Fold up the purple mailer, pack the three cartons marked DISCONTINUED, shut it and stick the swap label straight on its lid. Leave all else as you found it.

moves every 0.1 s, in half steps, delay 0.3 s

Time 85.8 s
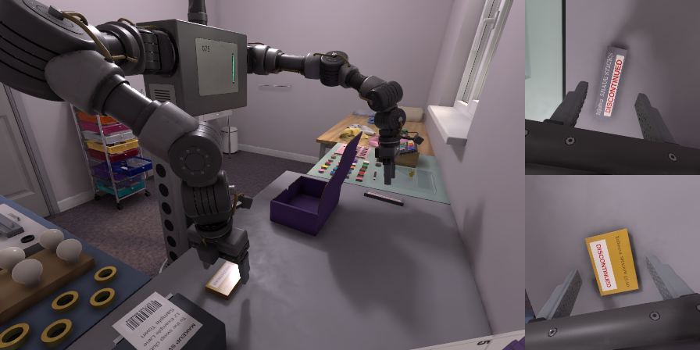C524 R482608353508598519591501458084e429501340 L615593453516598488442500418062e566501505

hold
hold
hold
R499494502500500500493
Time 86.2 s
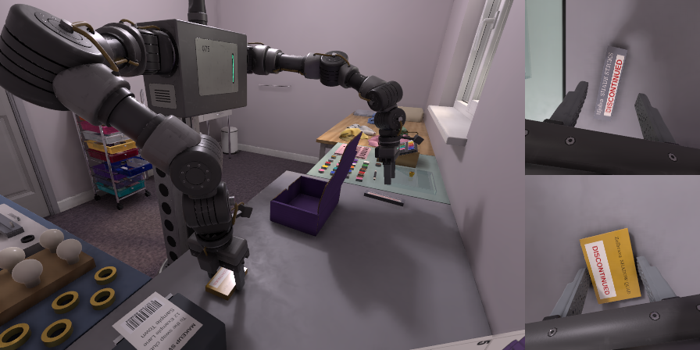C524 R482611353509598519591500458056e429502340 L615593453516598488442500418062e566501505

R499468502500500500504
R502436501e486458495
R509408512500502500500
R517394525
R535388553502502501500
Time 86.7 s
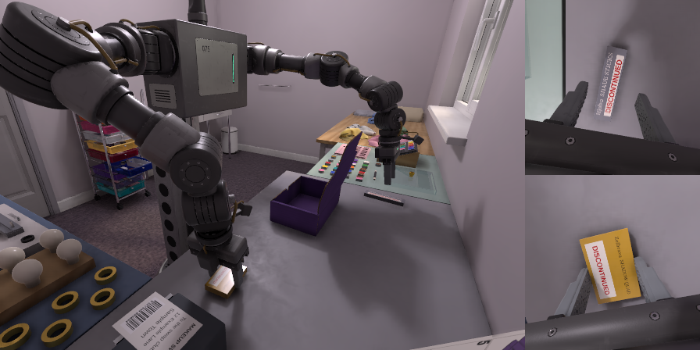C524 R482608353509598519591500458055e428500340 L615593453516598488442500418062e566501505

R553394576502504501500
R563432594500504503500
R568470600502504501500e589480521
R574494609500504500500
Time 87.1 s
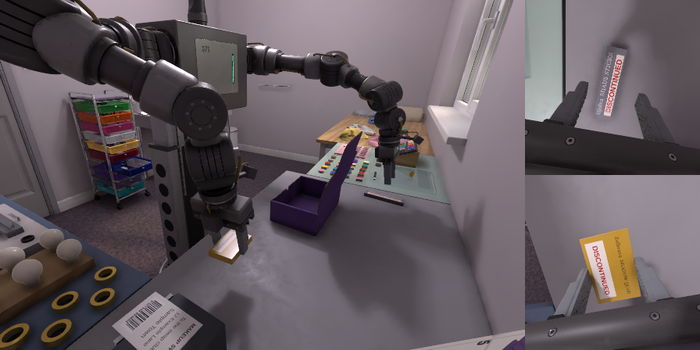C524 R486587358510598518590499456055e426489339 L615593453516598488442500418062e566501505

R577498614500504500500
R581500619500504500500 L500500500
R582500618501504498500
R584504622501504498500e618506570
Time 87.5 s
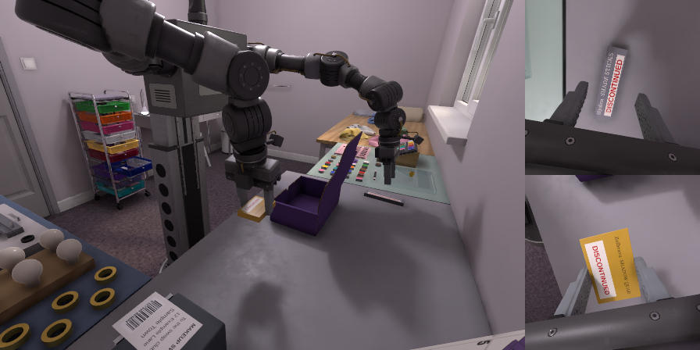C524 R500578378509598518588500453055e443484343 L615593453516598488442500418062e566501505

R587508624501504498500e618506582
R585514620500504500500
R577522611501504498500
R560536587
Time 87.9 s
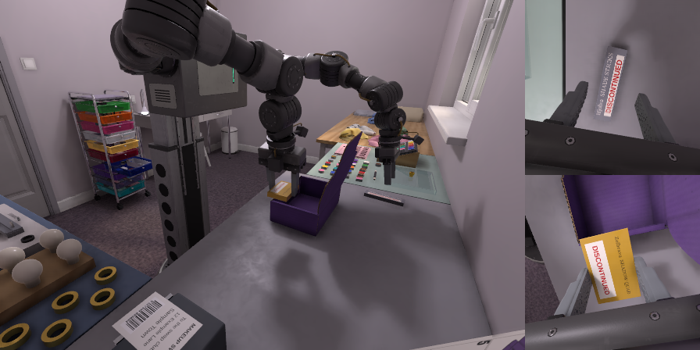C524 R518579404510598518587501451055e468485355 L615593453516598488442500418062e566501505

R540552560500502497500
R522572531
R509588514
R502592504
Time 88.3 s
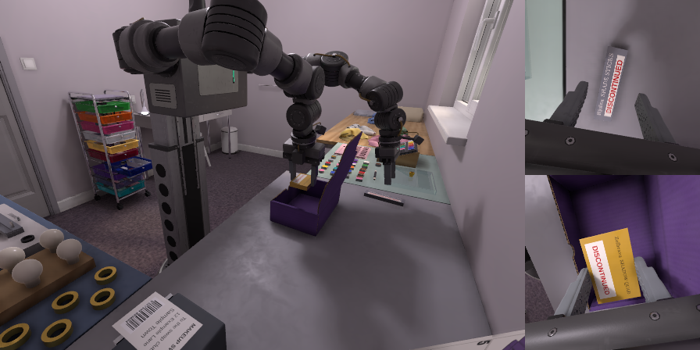C524 R534584427510598518586501449055e489490373 L615593453516598488442500418062e566501505

R500582497500500500500
R498560496
R498536499500500500510
R498514499
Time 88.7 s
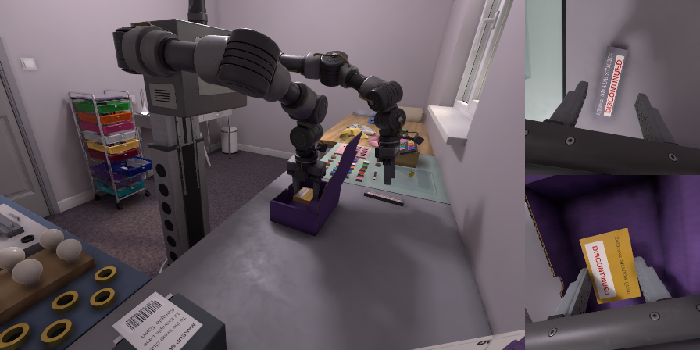C524 R537603431510598518586500448055e493506380 L615593453516598488442500418062e566501505

R498504499
hold
R500500500
hold
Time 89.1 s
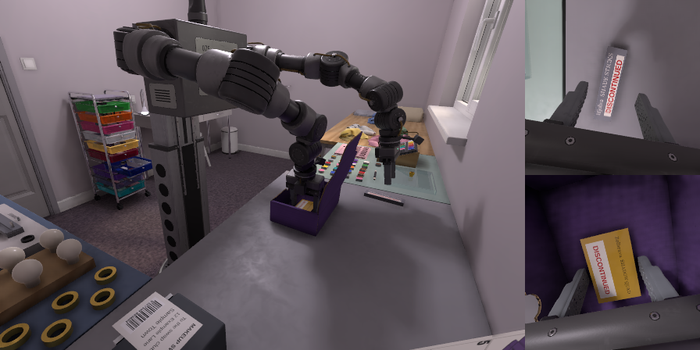C524 R537610431510598518585501448065e493509381 L615593453516598488442500418062e566501505

hold
hold
hold
R500498500
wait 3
R498472499
R498440499
R495404494
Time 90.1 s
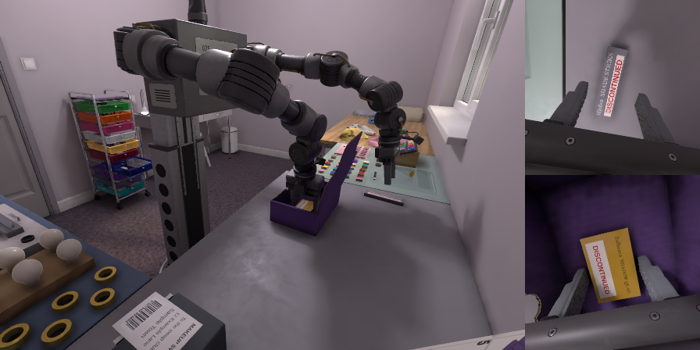C524 R537609431510598518585501448065e493509381 L615593453516598488442500418062e566501505

R487390483500502500500e485416469
R472404460499516502500
R455432437500532507500
R431452402499556512500
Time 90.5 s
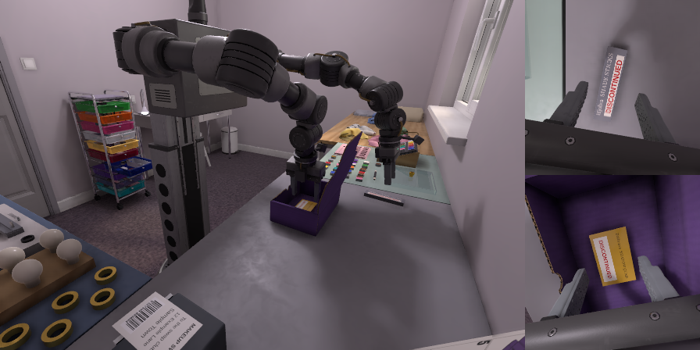C524 R536595430511598518585500448065e492501378 L615593453516598488442500418062e566501505

R412462373497576515500
R404474364497584515500e396476416
R404484364498582513500e387480421
R416494371497576510500
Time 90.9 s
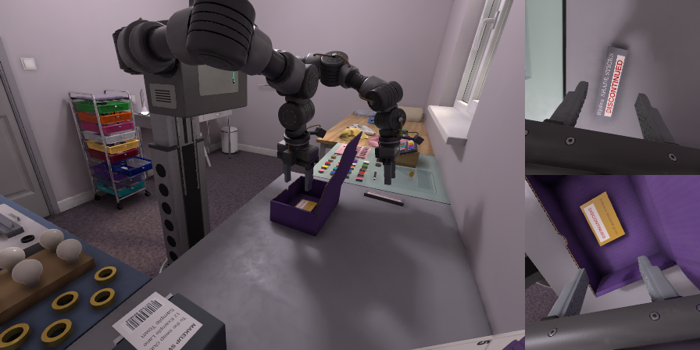C524 R525581414510599514566503425065e482489366 L615593453516598488442500418062e566501505

R427500369496574509500
R435502365494574508500
R440500366494572505500
R437500366495570504500e410498473
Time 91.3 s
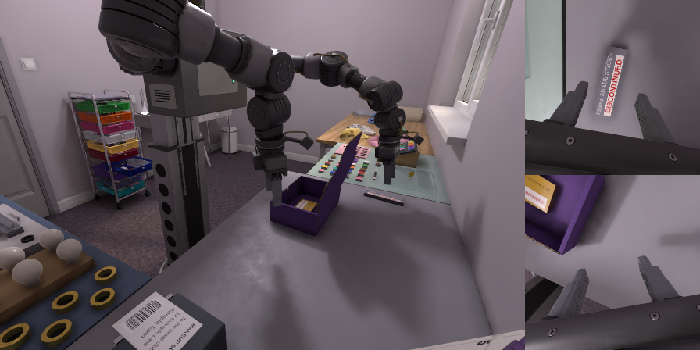C524 R506578387508599506514505401065e459486350 L615593453516598488442500418062e566501505

R436500368495568504500
R434500367493572502500
R436500371493572500500
R437500369491570498500
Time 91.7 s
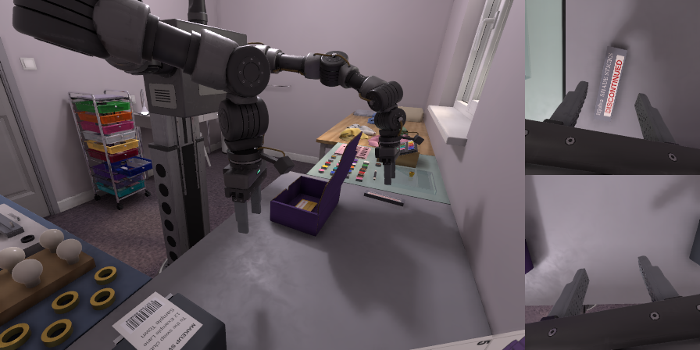C524 R491578355505600499456501410065e434486341 L615593453516598488442500418062e566501505

R434500367491570498500
R434500367492570497500e454504498
R435500365492570494500e463502500
R437498364490570493500
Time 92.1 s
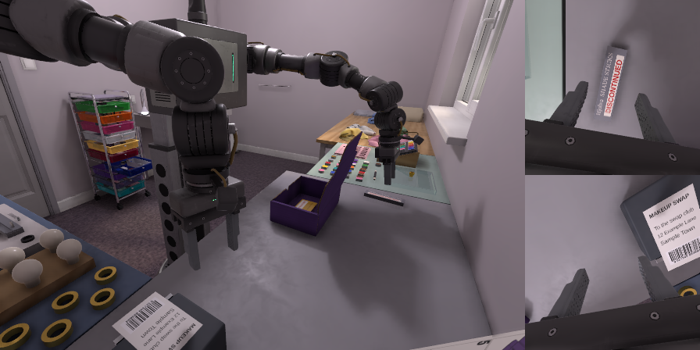C524 R479578331504600493421498438065e422488339 L615593453516598488442500418062e566501505

R437500369489570494500
R438506372489570492500
R444522381489568492500
R449556390490568490500
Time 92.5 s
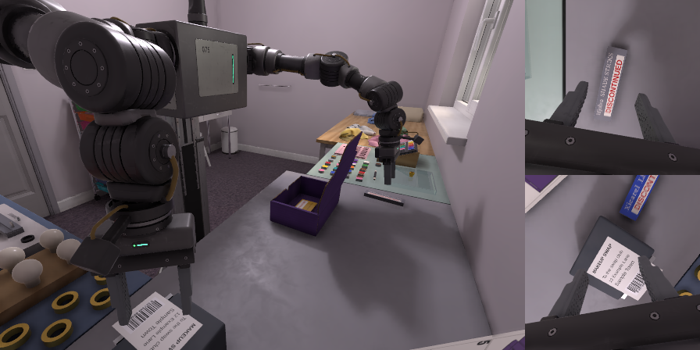C524 R463578300502599485400500492065e413490339 L615593453516598488442500418062e566501505

R457584404490564490500
R474564441492540494500
R494526478494514498500
hold
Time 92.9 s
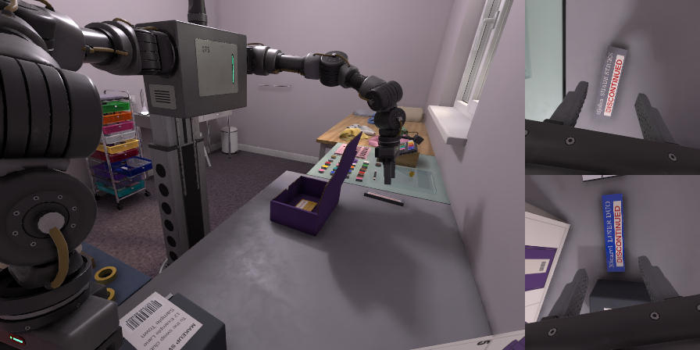C524 R453586279500598480407507535065e417495339 L615593453517598488442500418062e566501505

hold
hold
hold
R501504498
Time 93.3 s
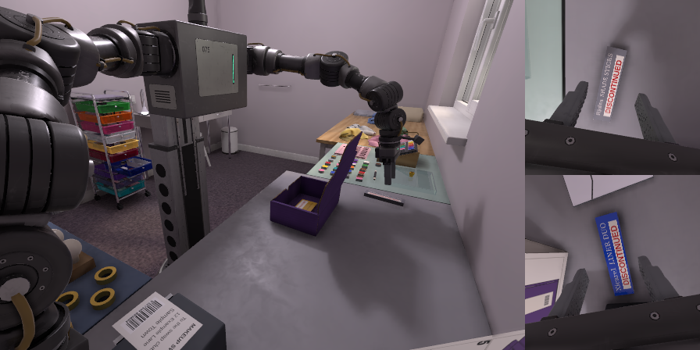C524 R450592274499597477412510546065e422502339 L615593453516598488442500418062e566501505

R503502500
hold
hold
hold
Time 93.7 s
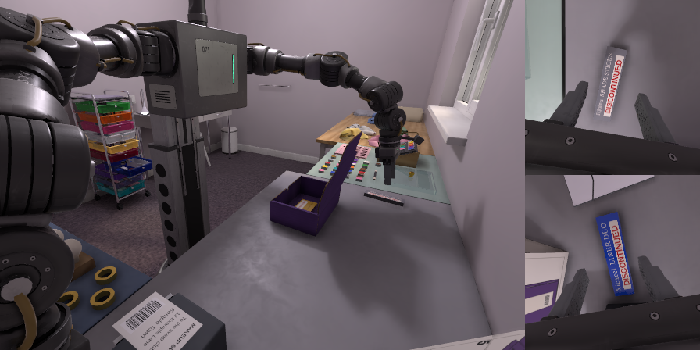C524 R451592274499597477412510546065e422502339 L615593453516598488442500418062e566501505

hold
R498534499
R498568499
R500578500
R501568498
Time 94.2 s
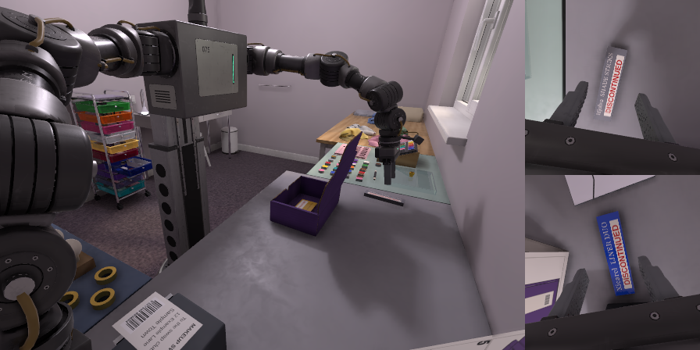C524 R451593274499597477412510546065e424503340 L615593453516598488442500418062e566501505

R500546500
R499528502498502499466
R499512502
R502504501500500500500
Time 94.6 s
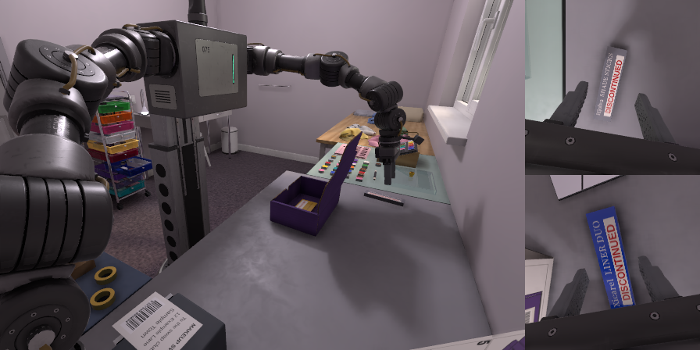C524 R451606273499597477412510546065e429512341 L615593453516598488442500418062e566501505

hold
hold
hold
R498492499
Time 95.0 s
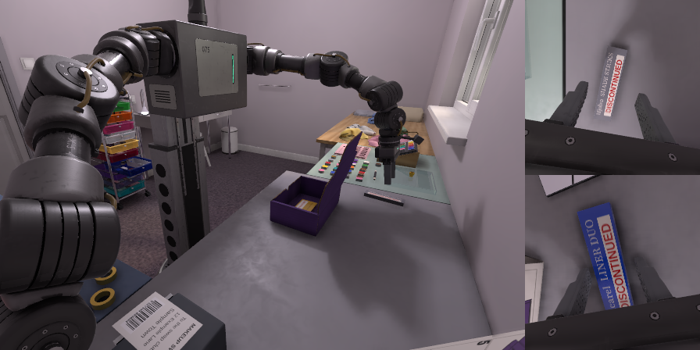C524 R451610274499597477412510546043e431516343 L615593453516598488442500418062e566501505

R498464499500500500494
R500432500
R500404503
R501390506500498500500e458418486
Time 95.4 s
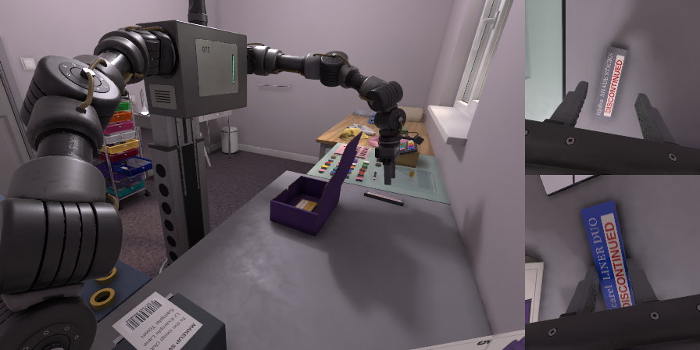C524 R451610274499597477412510546037e431515342 L615593453516598488442500418062e566501505

R508396523503488502500
R522410548506472505500
R542436591508448509500
R559456628510428513500
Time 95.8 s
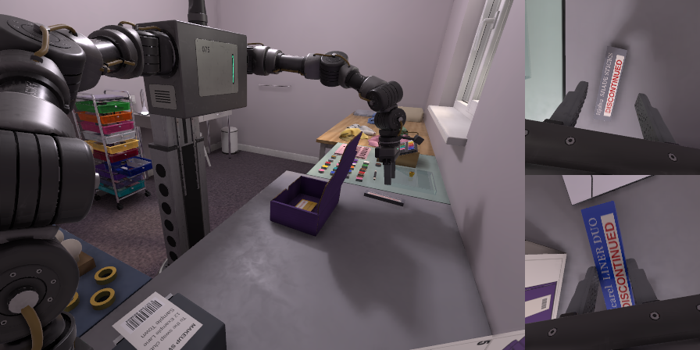C524 R451592274499597476412511546037e422501339 L615593453516598488442500418062e566501505

R566478643510420513500
R567494639512422511500
R566504633511426508500e524488501
R569504633510426507500
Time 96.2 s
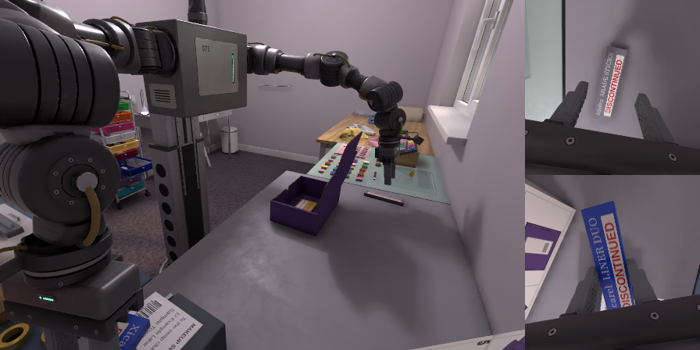C524 R461577294501598481400502506037e412489339 L615593453516598488442500418062e566501505

R566502633511428506500
R565504635509428504500
R565504638509426504500e564494505
R566504636509426502500e573490509
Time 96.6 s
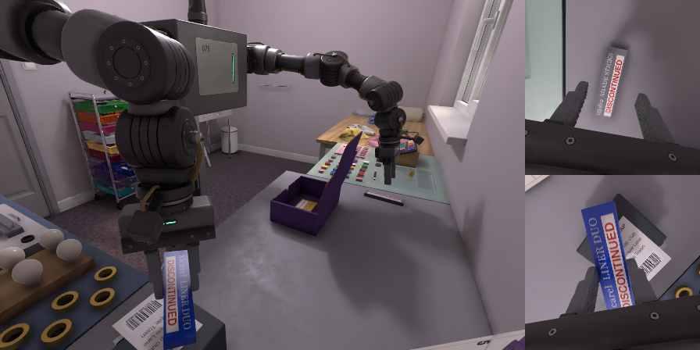C524 R473577318503599488408498460037e416488339 L615593453516598488442500418062e566501505

R567502634509426502500
R565504635507428500500
R563504636507428498500
R561502637506426495500e591496528
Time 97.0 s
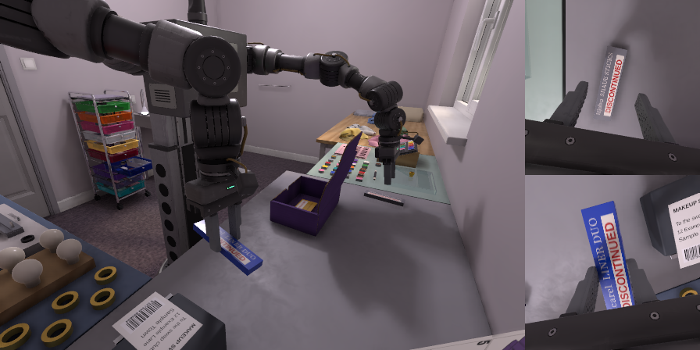C524 R487577346505600495441499420037e428486340 L615593453516598488442500418062e566501505

R562502635506426495500
R569502633506426495500
R578506630506424492500
R587506631506420489500e609506568
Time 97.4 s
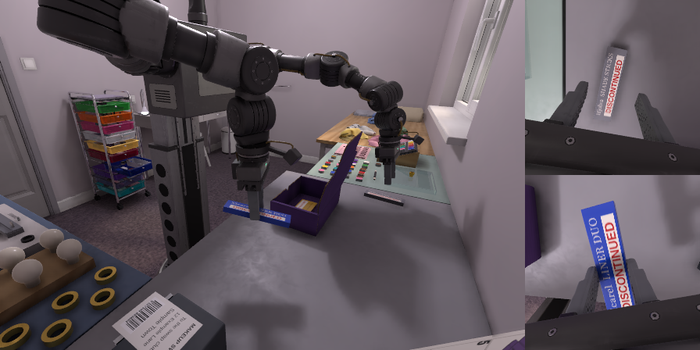C524 R501577377507600503497503400037e452485346 L615593453516598488442500418062e566501505

R590510634504416488500e609506578
R591514632503416485500e603510586
R584520619505428486500
R568530597503448490500
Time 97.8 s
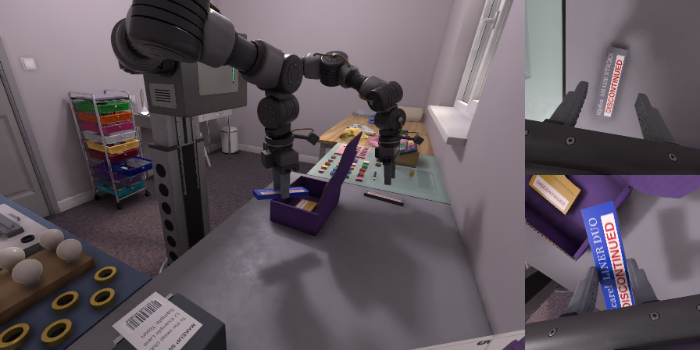C524 R516579401509599510545505411037e469486356 L615593453516598488442500418062e566501505

R546554566502472494500
R526580542
R513592517
R503590502
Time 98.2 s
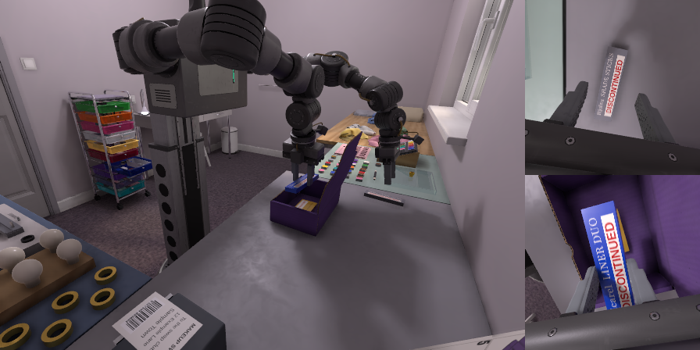C524 R535584428510598517585501447037e491492376 L615593453516598488442500418062e566501505

R498568496
R497542498500502497510
R498518499
hold
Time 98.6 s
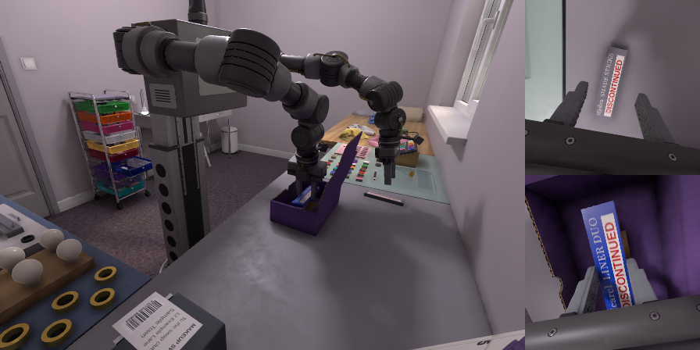C524 R537602431510598518586501449037e493505380 L615593453516598488442500418062e566501505

hold
hold
hold
hold
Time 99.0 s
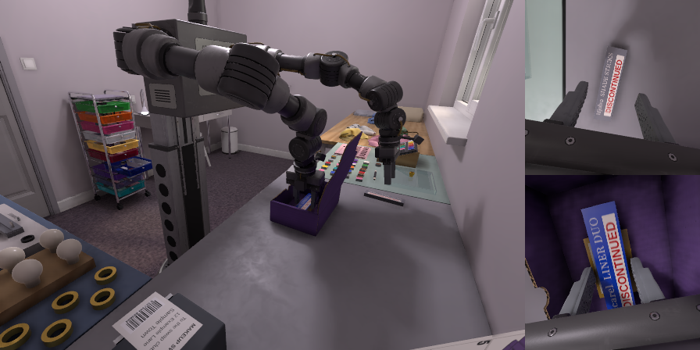C524 R537606431511598518586500448047e493507380 L615593453516598488442500418062e566501505

hold
hold
R497498500
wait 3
R500474500 L492532507
R500444497 L488566513
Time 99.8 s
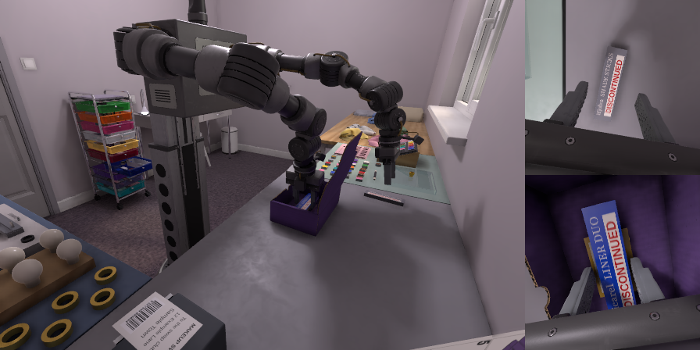C524 R537606431511598518585500448047e493507380 L615593453516598488442500418062e566501505

R496412489 L489580512
R485394477500500503497 L498568506
R468392449 L497548500
R451404419e435422430 L498526499501500498465
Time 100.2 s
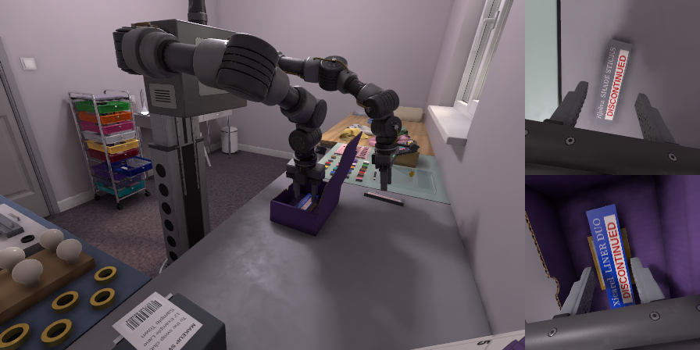C524 R537598431511598518585500448047e493503379 L614602455516598489442500418062e566505505

R438410392e409424415 L498512499
R433414378 L498498499
R443414386 L500464500
R463410405 L499430504
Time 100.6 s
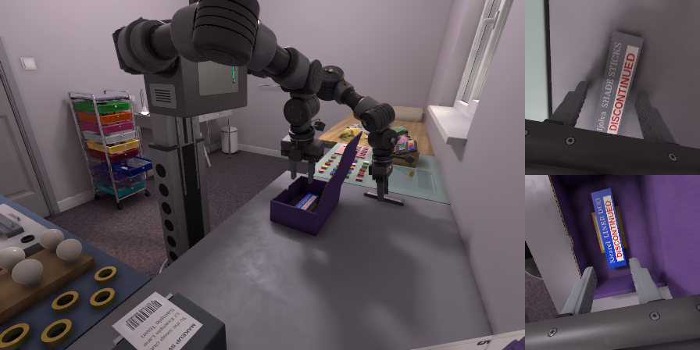C524 R528574415511598518585500448044e479483364 L614611455516598489442501418059e562514502

R499406434 L485414527500512500500
R533402455 L464420553502526504500
R571400465 L436428580504544505494
R590402469 L410436595505558506500
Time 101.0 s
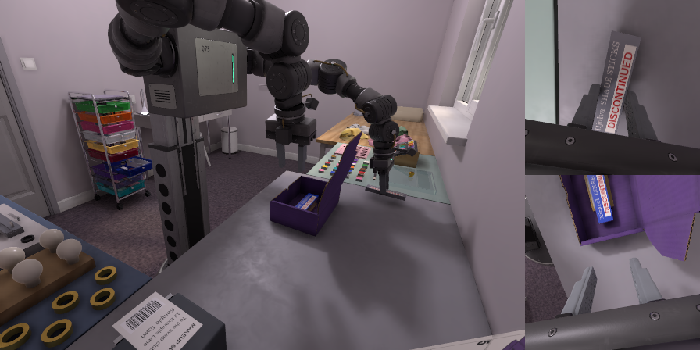C524 R519558396511598518585500448044e463474354 L613601456517598489442501419033e565508506

R566434482 L383440588504562505500
R526472492 L363446568504560505500
R501498496 L359460533504558505500
R496502495500500497500 L367474499504558505500
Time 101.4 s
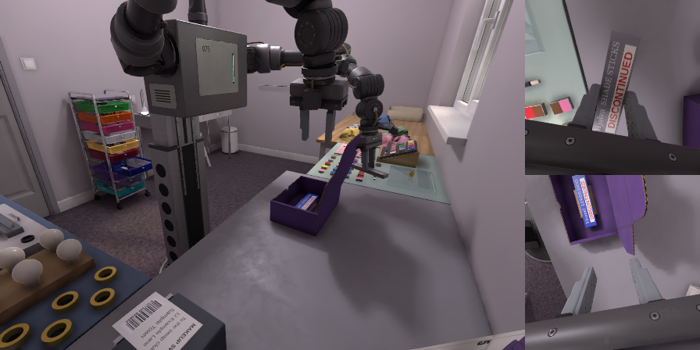C524 R534538389510598518586501448044e466462359 L598586472511599487418502443033e574491530

L372486458502558504500
L375494423499558504500
L384502394498562503500
L401506378496562502500
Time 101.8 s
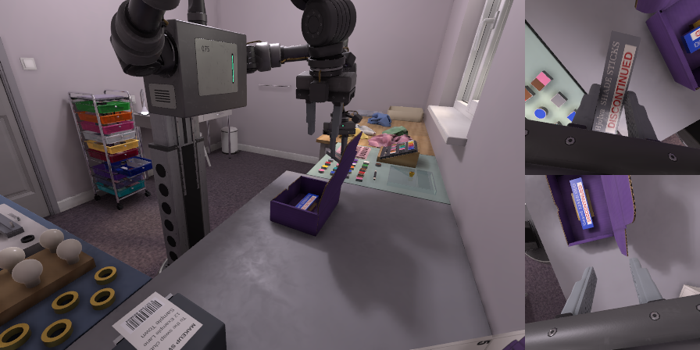C524 R535537388511598518585500448044e468460362 L571579477503599485402501481033e575482542

L418512362495564504500e461510364
Re500494503 L431520357493562502500
L450538383493544500500
L462558420494524501500
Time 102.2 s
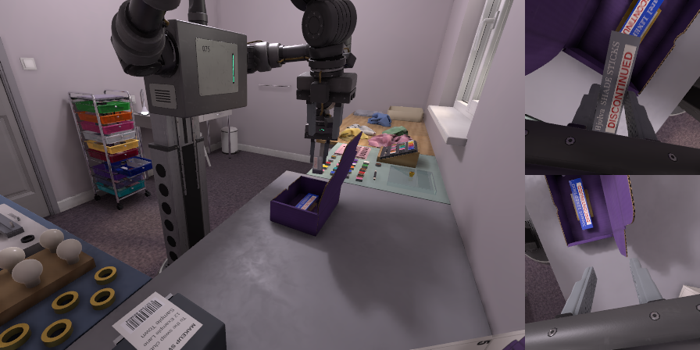C524 R535537388511598518586500448044e468460361 L548579455494599484403499526033e572483521

L479580457
L493592482
L498578496498500499500
L502550501498500499510
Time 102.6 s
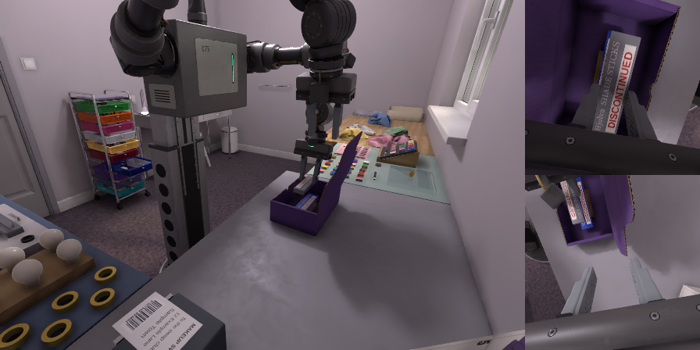C524 R535537388511598518586500448044e468460362 L537589433488598483414499552033e562489497

L502522501
hold
hold
hold
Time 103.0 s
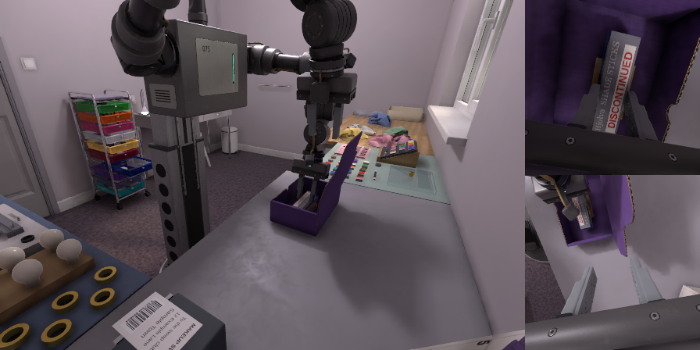C524 R535537388511598518586500448044e468460362 L537602431489598483415499552043e559501494

hold
hold
hold
L500498503
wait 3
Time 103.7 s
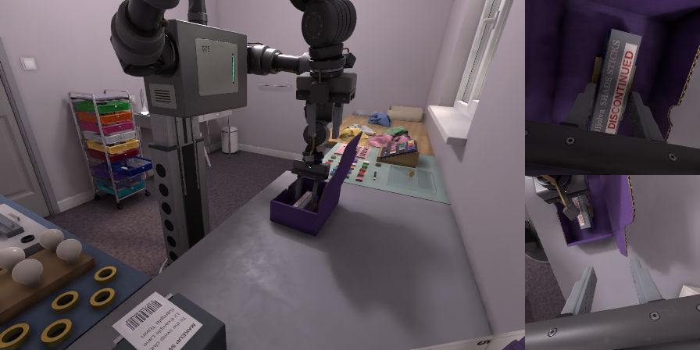C524 R535537388511598518586500448044e468460362 L537603432489598483414499552043e560501494

R518526496495500516500e551494545 L498490499
R536554492493500532500e603496593 L497478498
R550566492491500538500e628508629 L500474500500498500500
R552562491490500537500e627538644 L502472501
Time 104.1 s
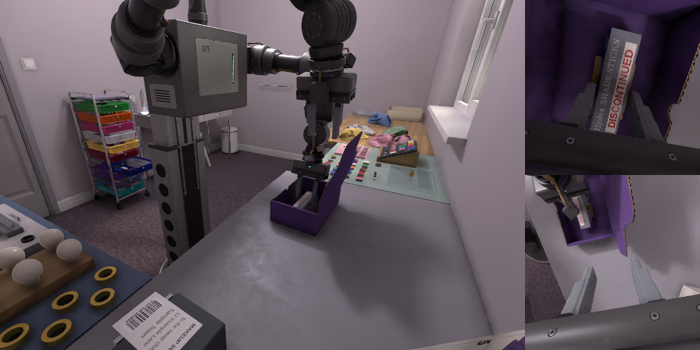C524 R535537388510598518585501448044e468460362 L537602432489598483414499552043e560501494

R533538492491498523500 L504450511
R512514497 L512418524500500500503
L529414559504502501500
R496498499500500500500 L544426592509506502500
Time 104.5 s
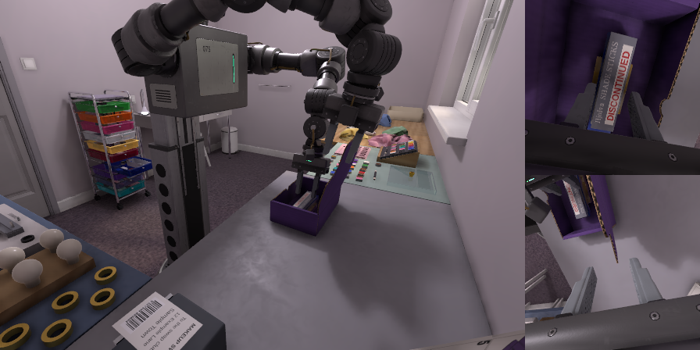C524 R545550386483598512583521448044e491462385 L537596432489598482414499551043e560498494

L561440620513508502500
L568444630515510503500
L557436602515510506500e513432574
L539422559515508503500e495430536
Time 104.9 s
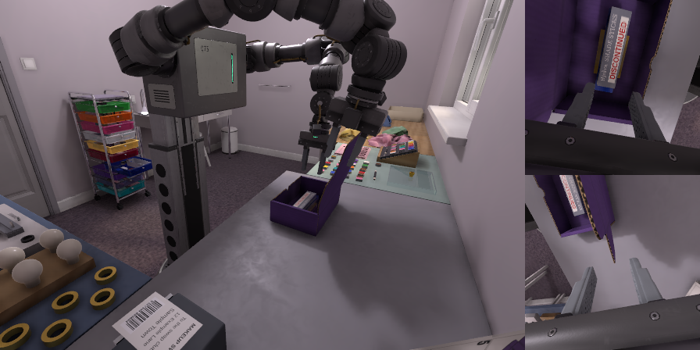C524 R545551385482598511583521448044e496465391 L544580445488598486415497553046e566485506

L539400511515508503500e480426497
L554386478515508503500
L570410455512508504500
L578454445512508504500
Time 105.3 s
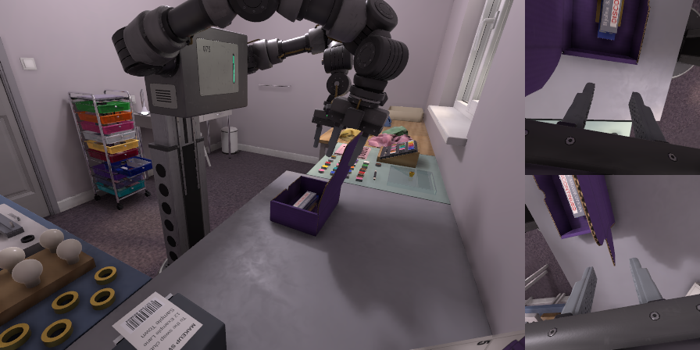C524 R545551386482598511583521448044e496465391 L556562463485599498419489558046e569467521

L576492441512508504500e445506380
L572506436510506503500e436528368
L568510438507504500500
L549506454503504500500
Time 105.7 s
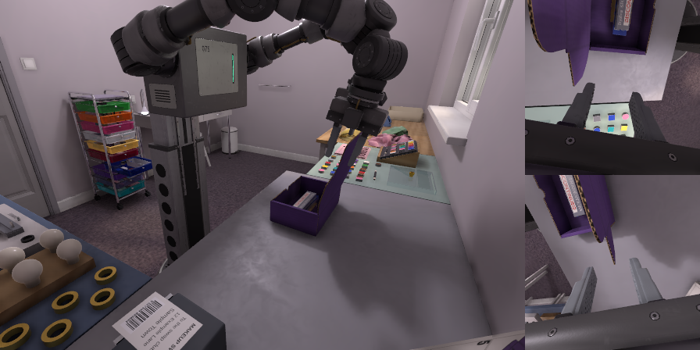C524 R545551386482598511583521448044e496465391 L569550454482598506423482561046e562461510

L521502478501504498500
L507502498
hold
hold
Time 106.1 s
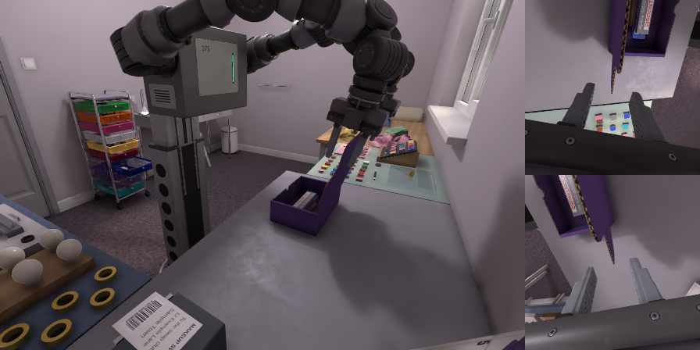C524 R545551385482598511583521448044e496465391 L581551443481598511425478562046e549469485

hold
hold
R498500499 L498502499
hold
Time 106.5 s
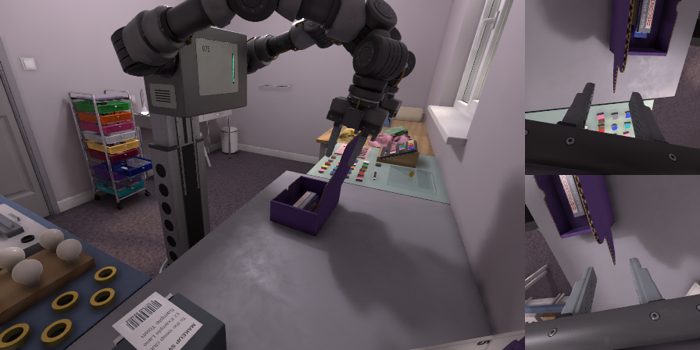C524 R545551386482598511583521448044e496465391 L581551443481598511425479563046e548470484

R500500500 L500500500
hold
hold
R496524509498502499500 L492524507502486497500
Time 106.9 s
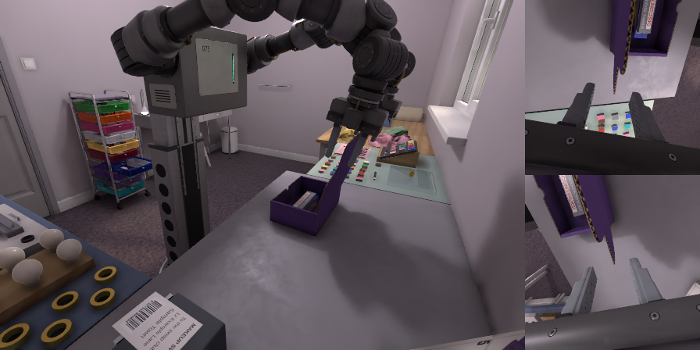C524 R545551386482598511583521448044e496465391 L581551443481598511425479563046e548470484

R491550516 L487548515504476495500
R490560517498502499500 L487558515502480497500
R492556511 L490554510501488498500
R491552508 L490550507
